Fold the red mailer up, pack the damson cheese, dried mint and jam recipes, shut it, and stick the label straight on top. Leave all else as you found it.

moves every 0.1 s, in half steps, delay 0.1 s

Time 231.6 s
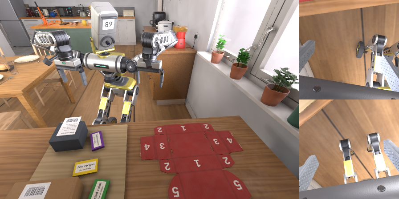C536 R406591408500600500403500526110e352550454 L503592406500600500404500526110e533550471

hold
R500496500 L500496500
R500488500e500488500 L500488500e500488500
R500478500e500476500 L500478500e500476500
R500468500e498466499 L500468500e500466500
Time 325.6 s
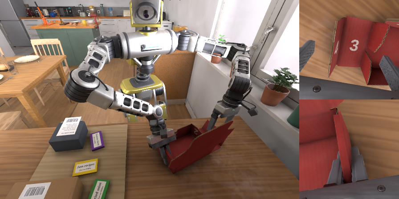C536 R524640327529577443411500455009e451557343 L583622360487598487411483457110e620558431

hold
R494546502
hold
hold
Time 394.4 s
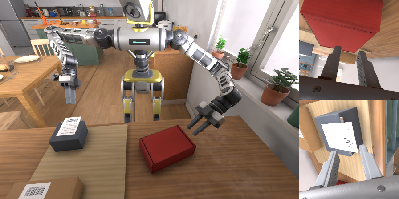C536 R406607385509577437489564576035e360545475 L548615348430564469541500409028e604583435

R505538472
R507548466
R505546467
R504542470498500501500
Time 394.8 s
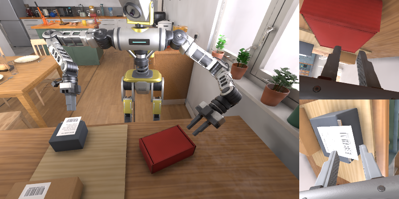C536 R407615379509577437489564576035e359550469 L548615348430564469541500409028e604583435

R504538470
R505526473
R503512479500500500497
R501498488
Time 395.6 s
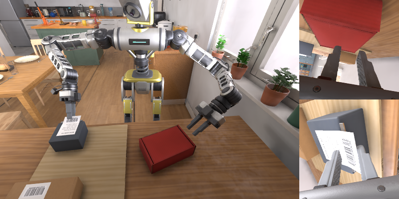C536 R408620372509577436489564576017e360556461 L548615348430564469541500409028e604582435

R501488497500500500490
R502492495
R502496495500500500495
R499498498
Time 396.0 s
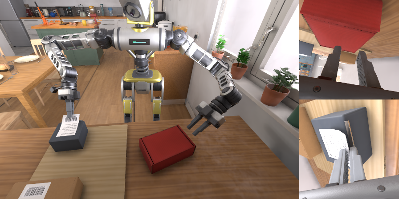C536 R408618371509576436489565576000e360556461 L548615348430564469541500409028e604583435

R499500503
hold
hold
R500492500
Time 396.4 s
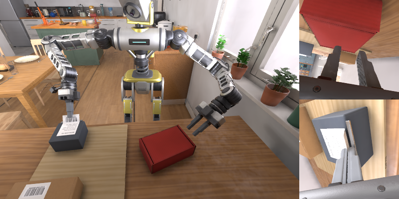C536 R408617371509576436489565575000e360556461 L548615348430564469541500409028e604583435

R501486497
R500480496
R501480493
R500478491
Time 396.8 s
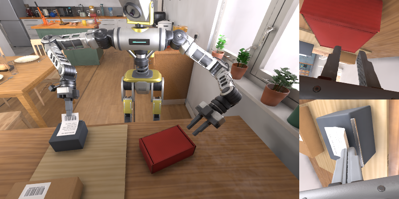C536 R409614370509576436489564576000e360555461 L548615348430564469541500409028e604583435

R502476490
R502472490
R502472490
R501470488
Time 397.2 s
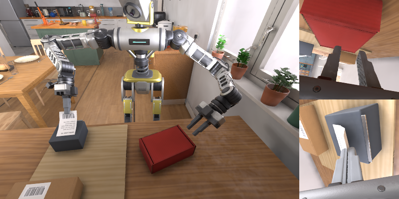C536 R409609368509577436489564576000e360555460 L548615348430564469541500409028e604583435

R500472489
R502472490
R502470490
R501470488
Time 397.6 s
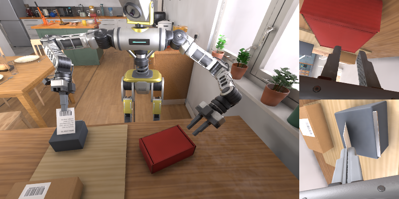C536 R409602366509577436489564576000e360555459 L548615348430564469541500409028e604583435

R501468488
R501458493
R506448495
R533454491500498500500e506500469
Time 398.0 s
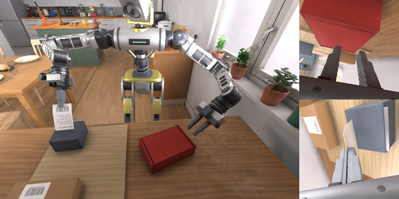C536 R409594364509576436489564576000e361554457 L548615348430564469541500409028e604583435

R566470485500496500500e515508441
R588490482500494500500
R599506481500492500500
R604512481500492500500
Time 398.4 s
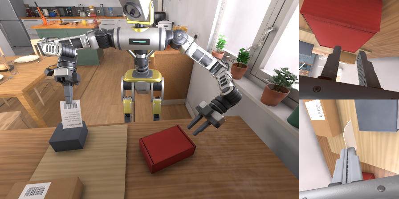C536 R424589361511577437486564575000e364556446 L548615348430564469541500409028e604582435

R603512480500492500500
R603510480500492500500
R601510480500494500500e562514419
R601512480500494500500
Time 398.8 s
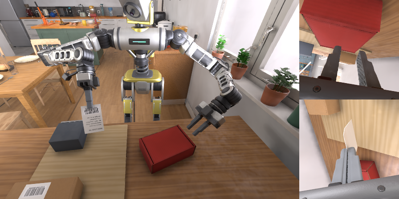C536 R447592357515577438482564575000e374562427 L547615348430564469541500409028e604582435

R601512480500492500500
R602510482499492498500
R599510481498492501500
R599510481500492500500
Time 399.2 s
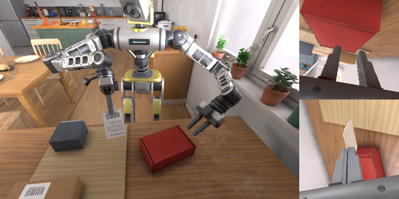C536 R469594353518577439478564573000e390565411 L548615348430564469541500409028e604582435

R599510481500492500500
R597510482499492498500
R597510482499492498500
R593510482500492500500
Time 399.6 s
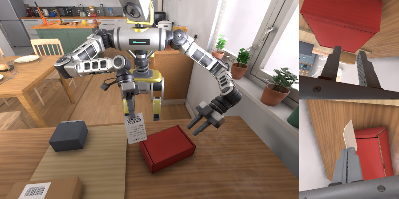C536 R490596349522577440474564572000e408567402 L548615348430564469541500409028e604582435

R587510484498494501500
R577510487499494498500
R569512488
R560512488500496500500
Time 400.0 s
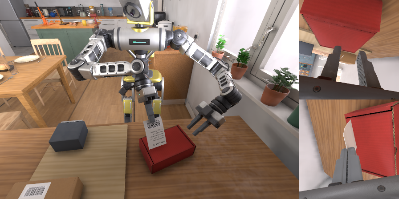C536 R508599345525577441471564571000e425567398 L548615348430564469541500409028e604582435

R557510490
R552510489500496500500
R549512491
R528508494
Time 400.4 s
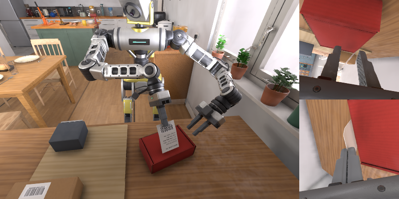C536 R521601343526577442469564570000e437567397 L548615348430564469541500409028e604582435

R510502498
hold
hold
R499516503 L499500503
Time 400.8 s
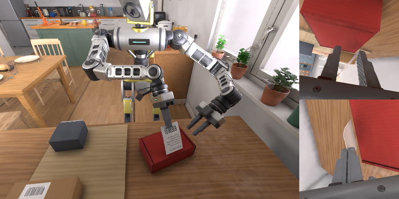C536 R523602342526577442469564570000e441566397 L547615348430564469541500409028e604583435

R497532508498498501500 L497500503498500501500
R494532511 L499500503
R493522514499500498500
R492520517
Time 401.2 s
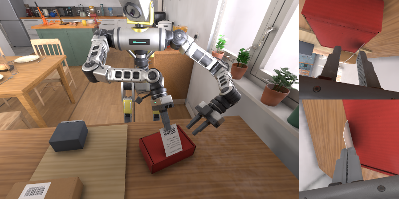C536 R522607344526576441468565569000e440569398 L547615349430564468541500409028e604583436

R492518517 L497500497
R493520514 L475502489
R495522513 L453506479
R494524511 L444508473
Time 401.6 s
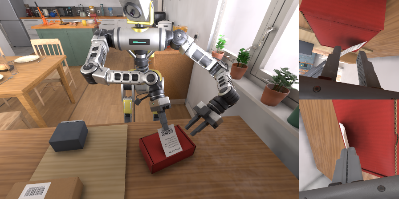C536 R521612347527576441468565569000e437572398 L544615347430564468541500409028e603583435

R494524511 L444506473
R496524511 L443506476
R497526508 L445508475
R495526504 L452514478
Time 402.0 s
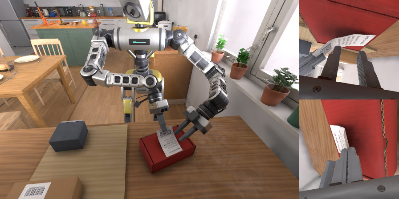C536 R520617350527576441468565569000e435575399 L531617342430564468541500409028e596587427

R497524503 L464520483
R499520503 L475524489
R501514502 L483526492
L492524497
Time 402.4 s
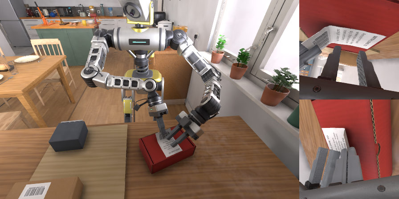C536 R519622350527576441468565569000e435577400 L524621338430564468541500409028e590589423

L497520499
L500516500
R500500500 L500514500
L501512502
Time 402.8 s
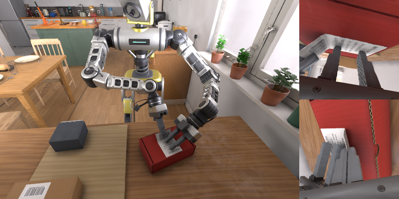C536 R519622350527576441468565570000e435578400 L523625338430563468541500409028e588591422

hold
hold
R500496500500500500517
R500494500
R497488508
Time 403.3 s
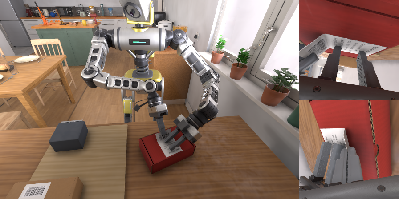C536 R520622350527576441468565569008e435578400 L523625338429563468541499409028e588591423

R495482513
R491474519
R485468520503500501506 L503510503
R463464510511500506500 L503498501
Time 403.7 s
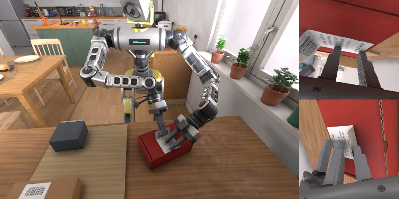C536 R519618353527576441468565569017e433576400 L523625338429563467541499409028e588591423

R444460497522500510508 L501484502
R430464477525500511500 L497470508
R426472459525500511510e470474496 L494468516
R426484444522500510500 L487484530
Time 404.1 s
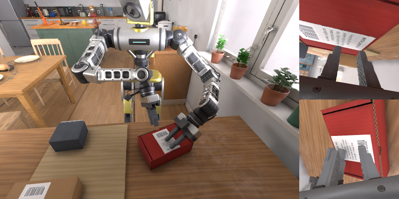C536 R508610353522584451465554577031e426570398 L523622339430564468541500409028e589590423

R430490437520500511509 L481504541
R428492434520500511500 L483520536e515504519
R430490433519500509510 L491528519
R430492433519500509500 L497530508
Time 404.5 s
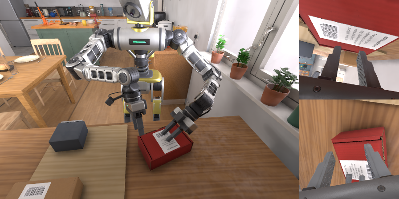C536 R492607340515593466461537584050e423565397 L520621346430564468541500409028e593590426

R435492439518500510500 L499524503
R461494463511500506500 L500512500
R485500487
L501498502
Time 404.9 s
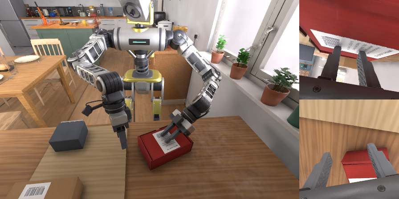C536 R480606328511597478460524588060e429559396 L519625346430563468541499409028e593591427

R499502498 L503484503
L514464502
L532452507500500500507
L554456517
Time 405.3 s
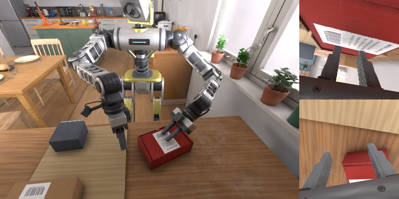C536 R479606327510597478460524588060e429559396 L521622347430564468541500409028e594590428

L571464525500500500508
L581472529
L586478534502500499508
L588480535
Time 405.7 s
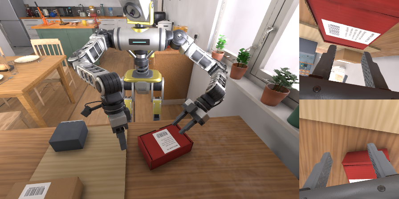C536 R479606327510597478460524588060e429559396 L535613352430564468542499409043e603584435

L587480533500500500509
L587480533
L580482532
L550488519
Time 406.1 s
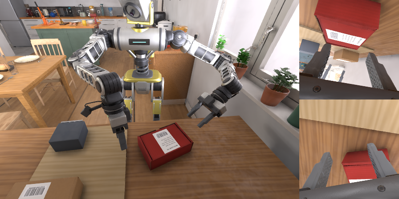C536 R479606327510597478460524588060e429559396 L554609359430564468542500409060e612575446

hold
hold
L500502500
L494502501500500500483
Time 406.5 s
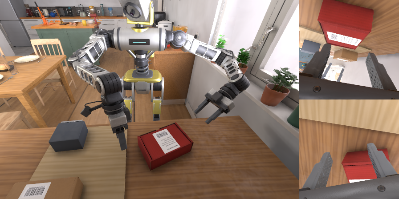C536 R479606327510597478460524588060e429559396 L561607362430564468542500409060e614571450

L458510495
L420520488500500500481
L401522486500498500500
L399522486500498500483
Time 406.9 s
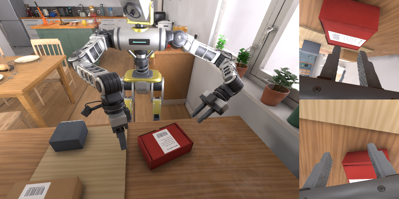C536 R479606327510597478460524588060e429559396 L552610360430564468541500409027e612575447

L401522486500498500500
L403524485500498500491e462534456
L410526486
L424528486
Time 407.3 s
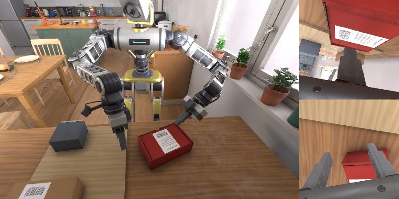C536 R479606327510597478460524588060e429559396 L530615357431564467543500410000e605584438

L441534487
L457536489
L477532493
L495526498
